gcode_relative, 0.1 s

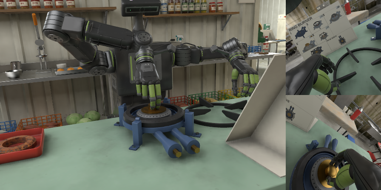R 464 -101 94, 0 1 -100, 98 -20 -1, 30, tips 15 23 124, 24 68 125, 6 68 125, -10 40 66, -21 39 59. L 429 274 75, 15 -22 -97, -99 0 -15, 32, tips 15 -23 124, 21 -71 125, 4 -70 125, -12 -71 121, -27 -73 110. Base. Camera 1195 -368 325, -92 29 -25, 31 95 -5

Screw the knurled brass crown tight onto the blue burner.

T1 G91 G1 X0.0 Y-0.1 Z0.4 A-0.3 B-0.5 C2.6 S26.9
T1 M100 (index) -0.2 -1.0 0.1
T1 M100 (middle) 0.0 -1.1 0.1
T2 G91 G1 X0.1 Y-0.6 Z0.1
